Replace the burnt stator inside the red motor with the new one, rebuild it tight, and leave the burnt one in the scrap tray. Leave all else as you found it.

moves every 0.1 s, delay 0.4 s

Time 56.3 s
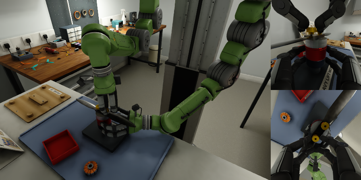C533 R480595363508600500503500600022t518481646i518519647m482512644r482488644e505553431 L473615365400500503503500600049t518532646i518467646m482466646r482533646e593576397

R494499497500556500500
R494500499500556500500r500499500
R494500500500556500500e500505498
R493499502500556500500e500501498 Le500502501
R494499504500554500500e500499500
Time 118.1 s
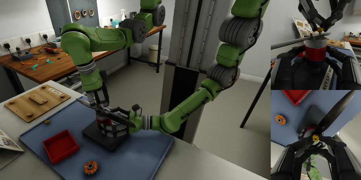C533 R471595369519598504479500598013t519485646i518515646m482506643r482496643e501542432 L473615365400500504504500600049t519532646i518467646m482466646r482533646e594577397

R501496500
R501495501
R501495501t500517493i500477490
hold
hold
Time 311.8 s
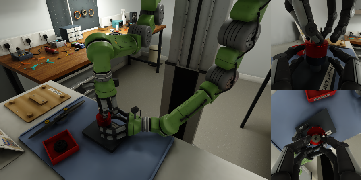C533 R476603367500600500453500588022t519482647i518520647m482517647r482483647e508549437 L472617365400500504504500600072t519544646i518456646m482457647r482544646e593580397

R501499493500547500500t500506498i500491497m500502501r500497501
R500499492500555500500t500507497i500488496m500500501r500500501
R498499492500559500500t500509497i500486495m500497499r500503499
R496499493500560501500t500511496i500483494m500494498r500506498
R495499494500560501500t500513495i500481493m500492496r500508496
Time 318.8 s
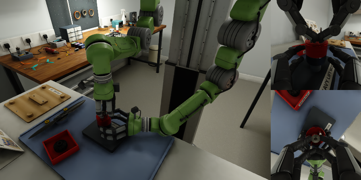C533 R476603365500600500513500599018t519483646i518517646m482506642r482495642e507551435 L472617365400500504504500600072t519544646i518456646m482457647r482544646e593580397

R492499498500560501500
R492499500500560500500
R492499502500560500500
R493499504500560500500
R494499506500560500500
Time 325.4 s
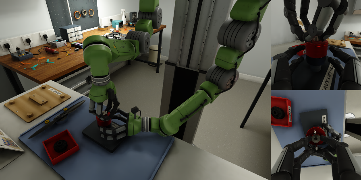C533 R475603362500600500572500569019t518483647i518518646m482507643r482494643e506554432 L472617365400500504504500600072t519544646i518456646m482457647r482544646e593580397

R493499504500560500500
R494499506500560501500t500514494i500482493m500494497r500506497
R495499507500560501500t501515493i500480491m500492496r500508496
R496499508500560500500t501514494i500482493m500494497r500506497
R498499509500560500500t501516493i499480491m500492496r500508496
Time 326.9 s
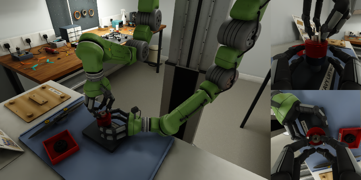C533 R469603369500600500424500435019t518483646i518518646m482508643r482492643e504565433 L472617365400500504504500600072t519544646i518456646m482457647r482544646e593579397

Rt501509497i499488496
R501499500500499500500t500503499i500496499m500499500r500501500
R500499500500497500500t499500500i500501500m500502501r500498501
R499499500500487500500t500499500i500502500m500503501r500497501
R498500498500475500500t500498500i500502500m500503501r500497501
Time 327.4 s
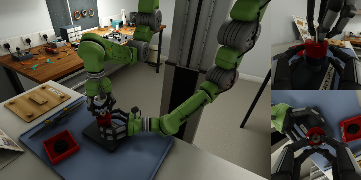C533 R470603370500600500409500459019t518483646i518518646m482507642r482493642e504566434 L472617365400500504504500600072t519544646i518456646m482457647r482544646e593580397

R496500496500460500500t500498499i500503499m500504500r500496500
R495499495500448500500t500497500i500503500
R496499494500443500500i500501500
R498499493499442500500t500499500i500499500m500504501r500495501
R500499492499441500500i500499500m500506502r500493502
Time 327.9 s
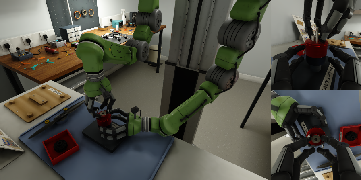C533 R469604369500600500424500435024t518480647i518521647m482510643r482491643e504565433 L472617365400500504504500600072t519544646i518456646m482457647r482544646e593580397

R502500492500441500500m500507503r500493503
R504500492500442500500m500506502r500494502
R506499493500442500500
R507499495499442500500m500503501
R508499496499442500500e503489501 Le498500500
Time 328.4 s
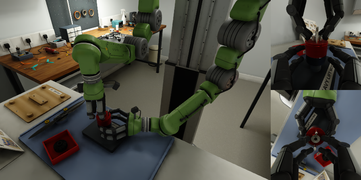C533 R467603365500600500520500402027t518478646i518522646m482516644r482484644e503560430 L472617365400500504504500600072t519544646i518456646m482457647r482544646e593580397

R509499498500442501500
R510499500500442500500
R509499501500441500500
R509499503500441500500t501501500
R509499505500442500500
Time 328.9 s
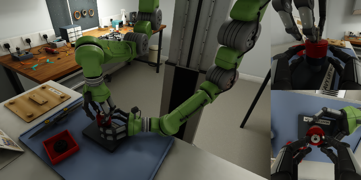C533 R470603361500600500596500471027t518478646i518522646m482521646r482479646e503555429 L472617365400500504504500600072t519544646i518456646m482457647r482544646e593580397

R507500507499442500500
R505500508500442500500i500499500
R504499509500442500500
R502499509500441500500t499501500
R501500509500443500500e502498507
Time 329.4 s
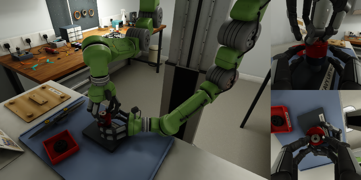C533 R474603362500600500577500564028t519478647i518522646m482521647r482479646e506551432 L472617365400500504504500600072t519544646i518456646m482457647r482544646e593580397

R499500508500454500500i500498500e501502505
R499499506500467500500e500501503
R500499503500482500500
R501500501500493500500r500499501
Rt499500500i500498500
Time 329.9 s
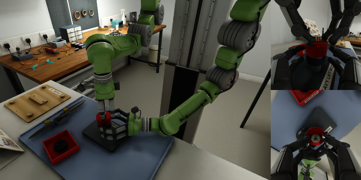C533 R476603366500600500480500598027t519479647i518522647m482521647r482479646e507548436 L472617365400500504504500600072t519544646i518456646m482457647r482544646e593580397

hold
Rt500503500i500496500m500497500r500503500
R501499500500501500500t500505500i500494500m500495500r500506500
R501499500500502500500
R500499500500503500500i500497499m500498500r500502500
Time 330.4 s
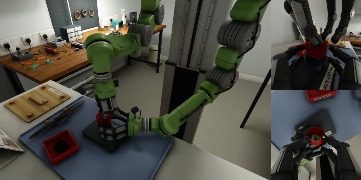C533 R475603368500600500451500587027t518479647i518522647m482521647r482478647e508548437 L472617365400500504504500600072t519544646i518456646m482457647r482544646e593580397

R501499500500503500500t500506497i500490496m500493497r500508497
R501499500500504500500t500512495i500481492m500485494r500516493
R501499500500508500500i500482493r500514494
R501499498500518500500t500512496i500481493m500490496r500510496
R502499496500529500500t501513495
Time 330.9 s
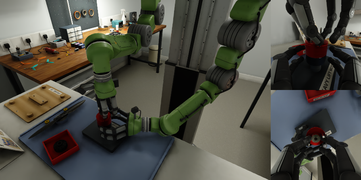C533 R475603367500600500454500589021t518482647i518519647m482517646r482483647e508548437 L472617365400500504504500600072t519544646i518456646m482457647r482544646e593580397

R502499494500539501500m500494498
R501499494500546501500t500514495i500479492m500492497r500507497
R499499494499549500500t500515494i500477491m500490496r500509496
R497499494499550500500t500517493i500476489m500489494r500511494
R496499494500550500500
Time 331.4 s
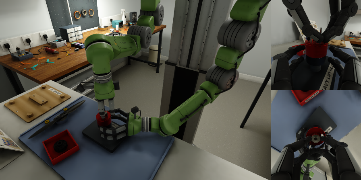C533 R476603366500600500486500599019t518483646i518518647m482507642r482494642e507550436 L472617365400500504504500600072t519544646i518456646m482457647r482544646e593580397

R496499495500550500500
R495499496500549500500r500511495
R494499498500549500500
R494499499500547500500
R495499500500542500500
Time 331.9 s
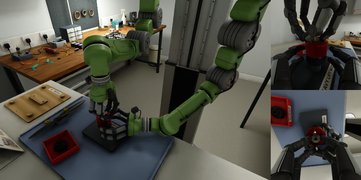C533 R475603362500600500563500578018t518483647i518517647m482506642r482494642e506554432 L472617365400500504504500600072t519544646i518456646m482457647r482544646e593580397

R497499500500526500500
hold
R501499501
hold
Rt501513495i500482493m500492496r500508496
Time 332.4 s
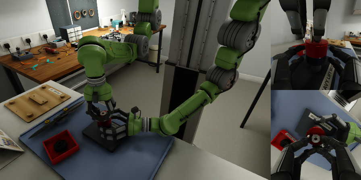C533 R471603361500600500600500498018t518483647i518517647m482506642r482495642e504558429 L472617365400500504504500600072t519544646i518456646m482457647r482544646e593580397

R501499501500499500500t500504499i500494498m500497499r500503499
R501499501500498500500t500499500i500501500m500501500r500499500
R501499501500498500500t500499500i500501500m500501500r500499500
R502499501500496500500t500498500i500501500m500502500r500498500
R503499501500488500500t500498500i500502500m500502500r500498500
R504500501500477500500t500495500i500505500m500508501r500492501
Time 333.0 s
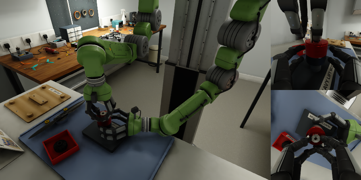C533 R471603361500600500600500496020t518482647i518518647m482506643r482494643e503558429 L472617365400500504504500600072t519544646i518456646m482457647r482544646e593580397

R506500502500464500500m500511502r500489502
R508499503500455501500t500498500i500502500m500511503r500489503
R507499503500459500500m500508503r500492503
R505499503500470500500m500505502r500495502
R503500502500484500500r500497501
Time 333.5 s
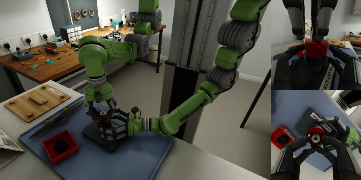C533 R472603361500600500599500515026t518479647i518521647m482510643r482491643e504557429 L472617365400500504504500600072t519544646i518456646m482457647r482544646e593580397

Rm500502500r500498500
hold
R500499501r500499500
Rt501504499i500496499m500497500r500503500
Rt501506499i500494499m500495500r500505500
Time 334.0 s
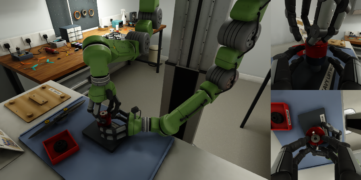C533 R475603362500600500572500569031t518477647i518523647m482522647r482478647e505555431 L472617365400500504504500600072t519544646i518456646m482457647r482544646e593580397

Rt500506500i500494500
Rt500505500i500495500m500495500r500505500
Rt500499500i500501500m500495500r500505500
Rm500495500r500505500
Rm500495500r500505500
Rm500495500r500505500
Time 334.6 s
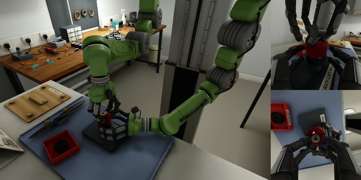C533 R475603362500600500572500569023t519481647i518519647m482519646r482481646e505555431 L472617365400500504504500600072t519544646i518456646m482457647r482544646e593580397

Rm500495500r500505500
Rm500495500r500505500
Rm500495500r500505500
Rm500495500r500505500
Rt500509497i500487496m500489495r500511495
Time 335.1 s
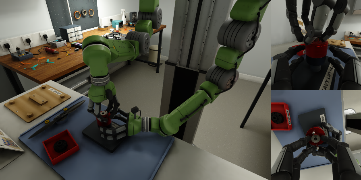C533 R475603362500600500572500569025t519480647i518520647m482512647r482488647e505555431 L472617365400500504504500600072t519544646i518456646m482457647r482544646e593580397

Rt500527487i500464481m500467477r500533477
Rt500505498i500493498m500491496r500509496
Rt500521490i500471485m500470481r500530481
Rt500535479i500453467m500454460r500546460
Rt500534480i500454468m500455461r500545461
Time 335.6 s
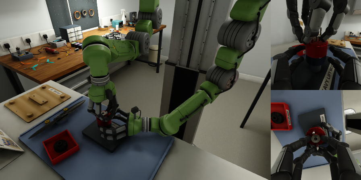C533 R475603362500600500572500569022t519481646i518519646m482507647r482494647e505555431 L472617365400500504504500600072t519544646i518456646m482457647r482544646e593580397

Rt500528485i500461477m500461471r500538471
Rt500529484i500459474m500460468r500540468
Rt500533481i500455469m500456462r500544462
Rt499536477i500451463m500452455r500547455
Rt499539473i500448457m500450449r500550449
R502498500500501500500
R501498499500508500500
R501498498500515500500e499498498
R500498498500519500500
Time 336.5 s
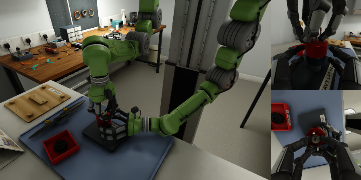C533 R474604362500600500572500569017t519484645i518517645m482505645r482496645e505555432 L472617365400500504504500600072t519544646i518456646m482457647r482544646e593580397

R500498497500520500500
R500498497500520501500
R500498497500519501500
R500498498499513500500
hold
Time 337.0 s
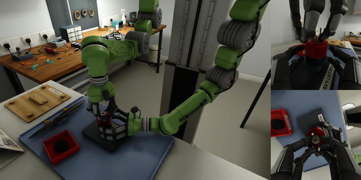C533 R473604362500600500583499555016t517484645i518517645m482504645r482496645e505555431 L472617365400500504504500600072t519544646i518456646m482457647r482544646e593579397

hold
R501499500500500500500
hold
hold
hold
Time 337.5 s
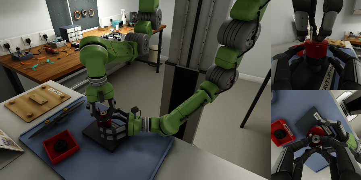C533 R473604361500600500594500533016t517484645i518517645m482504645r482496645e504556430 L472617365400500504504500600072t519544646i518456646m482457647r482544646e593579397

Rt502533480i499452465m500454459r500546459 L501498501t500498500i500502500m500502500r500498500
R502498500500500501500t501515494i499476490m500477487r500523487 L502496501t500495500i500506500m500506500r500494500
R502498500500499501500t500499500i500500501m500501500r500499500 L502495500t500481498i500526496m500526496r500474496
R502497500500498500500t500499500i500501500m500502500r500498500 L502495500t500498500i500502500m500502500r500497500
R502493500t500499499i500501499m500503499r500497499 L503496501r500504501
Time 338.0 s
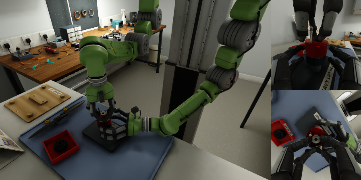C533 R473604361500600500594500534016t516484645i518517645m482504645r482496645e504556430 L472617365400500504504500600072t519544646i518456646m482457647r482544646e593579397

R501488500500498500500t500499499i500501499m500502499r500497499 L503495501t499506501i500492501m500493500r500506501
R502486502500494501500t500496500i500503500m500505500r500495500 Li500496500m500496500
R503487502500489500500t501489501i500510501m500516501r500484501 L501498501t500500501i500499500r500501500
R503489502500487500500t501484502i500516501m500524501r500476501 Lt500499500m500500501
R503490502500487500500i500513501m500521501 Lm500501500
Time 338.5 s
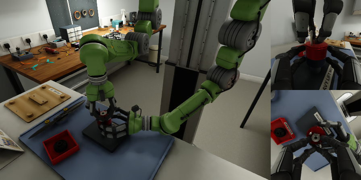C533 R473602361500600500593500536022t517482645i518519646m482507646r482493646e504555430 L473616365400500504504500600058t519538646i518463646m482463647r482537646e594580398

R503491502500487500500t501493501i500507500r500487500 Lm500501500
R503492501501489500500t501500500i500501500
R502495501501494500500m500501500
R501498501500498500500
Rt500501500
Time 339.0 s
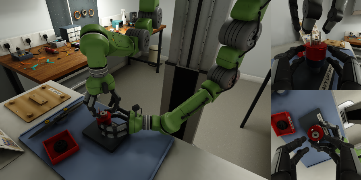C533 R474595362500600499584500555051t518466647i518533647m482530647r482470647e505552430 L473615365400500504504500600064t518540647i518460647m482460647r482541647e595580398

hold
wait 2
R494495504500504500500t500498500i500502500m500503500r500498500
R485492508500510500500
R473495513500517500500t500498500
R462500517500523500500m500501500
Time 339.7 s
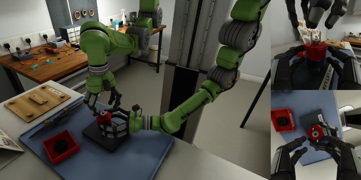C533 R475594362500600500579500562050t518467647i518533647m482533647r482467647e505550430 L473615365400500504504500600064t518540647i518460647m482460647r482541647e595580398

R456505520500527500500
R454508520500528501500
R454511520500528501500
R455513521500527501500
R456516520500527501500
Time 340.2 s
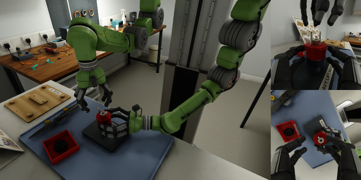C533 R463592366500600500591500541054t518465647i518535647m482535647r482465646e501550430 L473615365400500504504500600064t518540647i518460647m482460647r482541647e595580398

R457518520500527501500
R459521519500526501500
R461525518500524501500
R466529515500521501500
R473531512500517501500
